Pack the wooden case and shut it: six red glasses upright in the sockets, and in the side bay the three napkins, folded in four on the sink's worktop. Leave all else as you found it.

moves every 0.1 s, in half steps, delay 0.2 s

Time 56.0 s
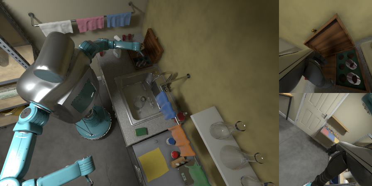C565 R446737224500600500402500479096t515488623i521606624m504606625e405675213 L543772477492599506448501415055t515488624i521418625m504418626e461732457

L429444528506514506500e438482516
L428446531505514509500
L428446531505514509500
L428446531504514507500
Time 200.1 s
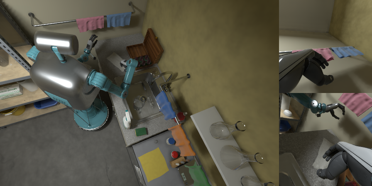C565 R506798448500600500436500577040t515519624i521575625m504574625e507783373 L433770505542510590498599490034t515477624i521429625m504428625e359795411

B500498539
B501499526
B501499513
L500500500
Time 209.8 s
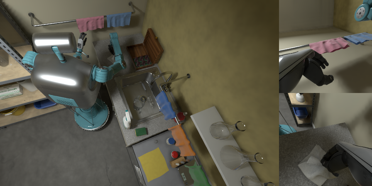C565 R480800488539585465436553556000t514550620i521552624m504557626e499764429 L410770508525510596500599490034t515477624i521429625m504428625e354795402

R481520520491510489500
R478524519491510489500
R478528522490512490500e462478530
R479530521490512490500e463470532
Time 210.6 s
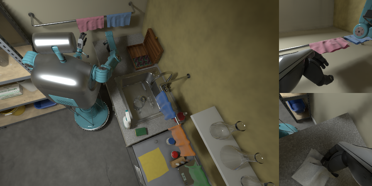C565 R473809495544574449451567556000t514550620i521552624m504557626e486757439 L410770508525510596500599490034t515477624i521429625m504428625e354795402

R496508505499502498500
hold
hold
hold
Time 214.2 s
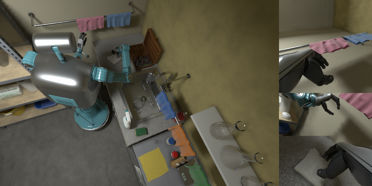C565 R486801484497600503425496566042t515519625i521575626m504576626e514773403 L410769508525510596500599490034t515477624i521429625m504428625e354795402

R504516495
hold
R500502500
hold
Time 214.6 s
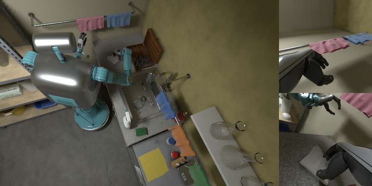C565 R488806482494600505425492565046t515517625i521577626m504578626e515775397 L410769508525510596500599490034t515477624i521429625m504428625e354795402

R500502500t500503500i500497500m500497500
R504508495501500502500t500506499m500498499
R510518492t501515498i499491499m500495499
R508526493t500503500i500498500m500499500
R503528496t500497501m500499501
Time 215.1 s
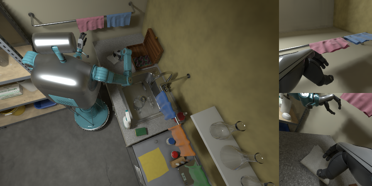C565 R489807482493600506425491565040t515520624i521575626m504575625e515776397 L410770508525510596500599490034t515477624i521429625m504428625e354795402

R500526500t500493501
R498524501
R500520500
R500516500
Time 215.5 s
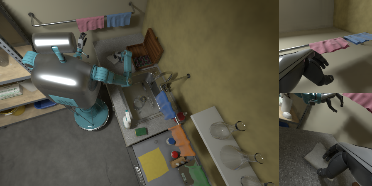C565 R489812481493600506425491565038t515521625i521573626m504574626e515777395 L410770508525510596500599490034t515477624i521429625m504428625e354795402

R500512500
R500508500
R500504500
R500506500t500501500i500499500m500499500
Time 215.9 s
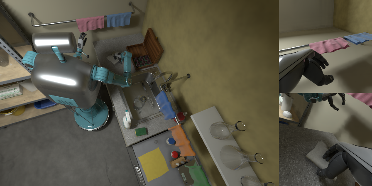C565 R489815481493600506425491565039t515520625i521573626m504574626e514778395 L410769508525510596500599490034t515477624i521429625m504428625e354795402

Rt500506499i500496499m500497499
Rt500512498i500493499m500495499
R498506501497500499500t501521495i499487497m500493498
R498504501t502522494i499487497m500493498
R498500501499500498500t502524492i499484495m500491497
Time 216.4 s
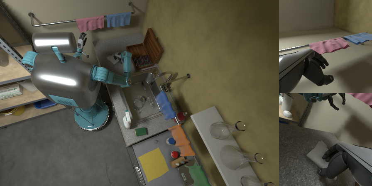C565 R490816481494600505425492565028t515526623i521568625m504571625e514778395 L410770507525510596500599490034t515477624i521429625m504428625e354795402

Rt502519493i500487496m501491498
R500500500499500498500i500489496m501492498
Rt501513495i500487496m500494499
R500500500499500498500t501513494i499486495m500494499
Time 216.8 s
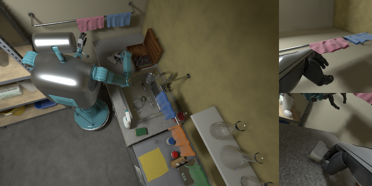C565 R489816481495600504425493565000t517545619i521559623m504561622e514777395 L410769508525510596500599490034t515477624i521429625m504428625e354795402

Rt501514494i499485495m500494499
R500500500499500498500t501515493i499484494m500493498
Rt501516493i500483494
R500502500497500499500t502518492i500482493m500493498
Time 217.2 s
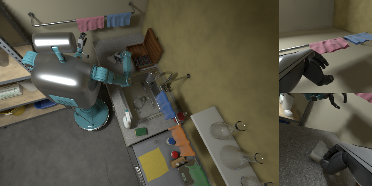C565 R489816481496600504425494565000t517545620i520559624m504558623e514777396 L410769508525510596500599490034t515477624i521429625m504428625e354795402

R500502500496500497500
Rt501519491i498481492m501492497
Rt501520491
R500502500499500498500
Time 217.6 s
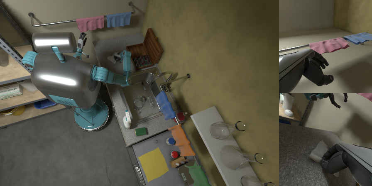C565 R489816481497600502425497566000t518545620i522558625m504557624e514777396 L410769508525510596500599490034t515477624i521429625m504428625e354795402

Ri501480492
Rt503520490m500492497
Rt503521490
Ri501479491
hold
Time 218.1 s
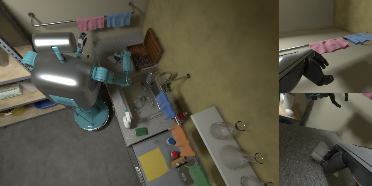C565 R489816481498600502424498566000t516545621i519559625m504556624e514777397 L410770508525510596500599490034t515477624i521429625m504428625e354795402

Rt503522489i502478491m501491496
hold
hold
hold
R500496500
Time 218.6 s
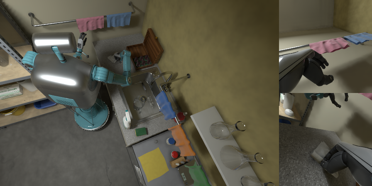C565 R489816481498600502424497566000t517544621i517559625m505556624e514777397 L410769508525510596500599490034t515477624i521429625m504428625e354795402

R500488500
R499478503500502500500
R496468505501502502500i503478490
R495460507504504503500
R494454510505506504500
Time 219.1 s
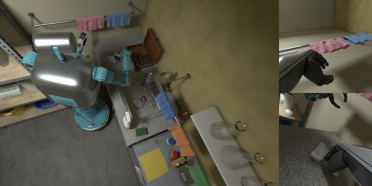C565 R489813481498600501425498566000t517544622i517559625m505555624e514776397 L410770508525510596500599490034t515477624i521429625m504428625e354795402

R492450511505508504500
R490448515506510506500
R491448517506512506500
R492446518507514508500
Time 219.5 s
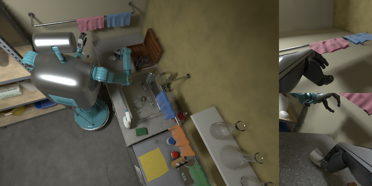C565 R488804483496600504428494569000t516544622i516558625m504555624e515775398 L410769508525510596500599490034t515477624i521429625m504428625e354795402

R493446520508518507500
R496448521508520507500
R496452518508518507500
R495456516507518505500
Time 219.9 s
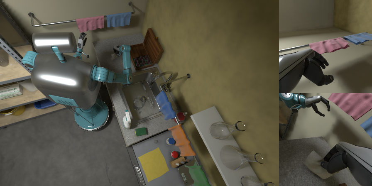C565 R486793487492599510436487576000t516544622i516558625m504555624e515774400 L410770508525510596500599490034t515477624i521429625m504428625e354795402

R496466514506514503500
R499476510504510503500
R500488504
hold
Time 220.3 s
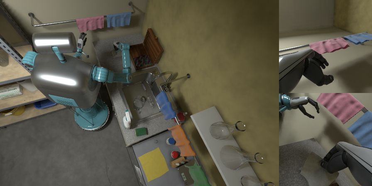C565 R485783491490598516446481582000t516544622i516558625m505555624e515774402 L410769508525510596500599490034t515477624i521429625m504428625e354795402

hold
hold
hold
hold
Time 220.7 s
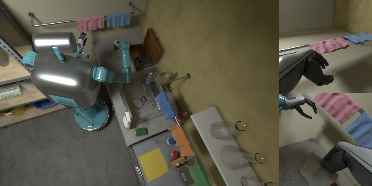C565 R485782492489598517448480583000t516544622i516558625m505555624e515773403 L410770508525510596500599490034t515477624i521429625m504428625e354795402

R500500500
hold
hold
hold
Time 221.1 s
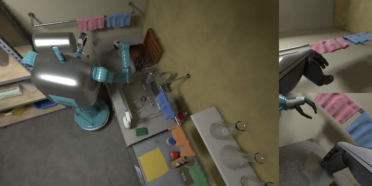C565 R485782492489598517448480583000t516544622i516558625m505555624e515773403 L410770508525510596500599490034t515477624i521429625m504428625e354795402

hold
hold
hold
hold
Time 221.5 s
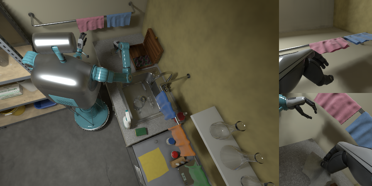C565 R485782492489598517448480583000t516544622i516558625m505555624e515773403 L410770508525510596500599490034t515477624i521429625m504428625e354795402

hold
hold
hold
hold
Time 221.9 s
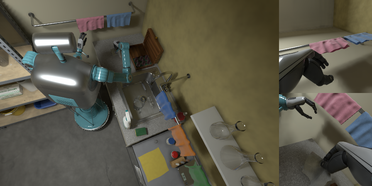C565 R485782492489598517448480583000t516544622i516558625m505555624e515773403 L410770508525510596500599490034t515477624i521429625m504428625e354795402

R506496503503506501500
R515492506503512501500
R524488510503520501500
R530486513505526502500
R534482516505530502500
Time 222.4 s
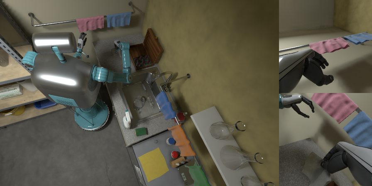C565 R487781493490598519453479586000t516544622i516558625m505555624e515774402 L410769508525510596500599490034t515477624i521429625m504428625e354795402

R537478516505532502500
R539478517508532502500
R542480518508534502500
R542480518507534501500
